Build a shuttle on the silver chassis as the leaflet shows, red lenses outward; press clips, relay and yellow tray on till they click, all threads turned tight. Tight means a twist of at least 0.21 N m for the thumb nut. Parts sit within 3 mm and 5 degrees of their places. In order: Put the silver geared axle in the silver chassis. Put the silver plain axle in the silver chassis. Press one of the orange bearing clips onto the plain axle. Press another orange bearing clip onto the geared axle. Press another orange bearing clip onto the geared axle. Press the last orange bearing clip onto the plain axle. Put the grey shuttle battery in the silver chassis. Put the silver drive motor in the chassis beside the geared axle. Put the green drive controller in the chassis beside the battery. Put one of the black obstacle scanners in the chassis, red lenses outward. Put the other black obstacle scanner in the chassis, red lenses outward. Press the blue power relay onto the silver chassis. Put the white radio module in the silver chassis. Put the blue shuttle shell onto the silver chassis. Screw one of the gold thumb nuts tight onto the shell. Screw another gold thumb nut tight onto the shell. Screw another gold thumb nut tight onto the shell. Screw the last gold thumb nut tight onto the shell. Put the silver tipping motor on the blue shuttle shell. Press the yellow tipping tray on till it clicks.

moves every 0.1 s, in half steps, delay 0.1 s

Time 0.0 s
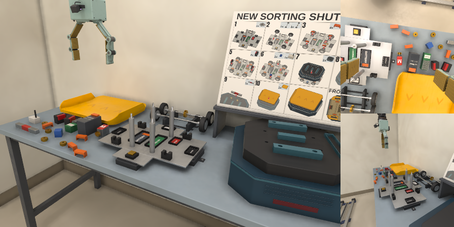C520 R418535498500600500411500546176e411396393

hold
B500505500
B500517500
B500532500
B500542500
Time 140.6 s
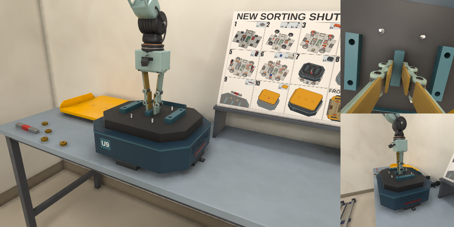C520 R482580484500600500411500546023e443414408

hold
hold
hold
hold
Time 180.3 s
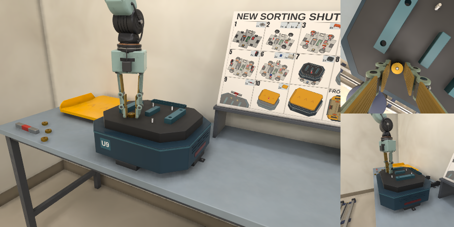C520 R462579471500600500600500503036e432404402

R500500500500418500500
R500500500500416500500
R500500500500416500500
R500500500500418500500
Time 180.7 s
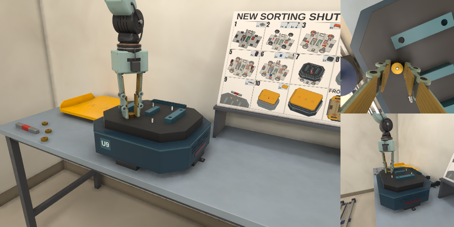C520 R462579471500600500580500560036e432404402

R500500500500418500500
R500500500500418500500
R500500500500418500500
R500500500500418500500
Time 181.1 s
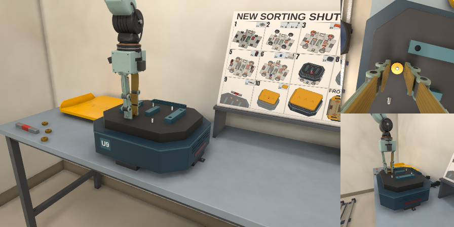C520 R462579471500600500531500595036e431404402

R500500500500418500500
R500500500500418500500
R500500500500418500500
R500500500500418500500
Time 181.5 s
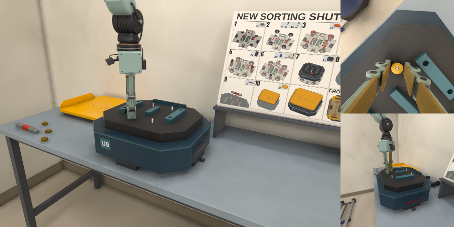C520 R462579472500600500471500596036e431404402

R500500500500418500500
R500500500500418500500
R500500500500418500500
R500500500500418500500
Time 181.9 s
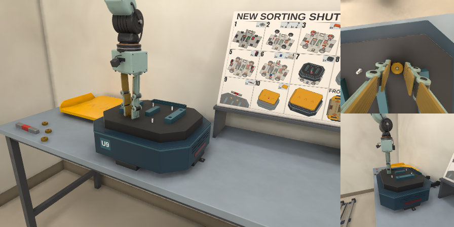C520 R462579472500600500421500561036e431404402

R500500500500418500500
R500500500500418500500
R500500500500418500500
R500500500500418500500
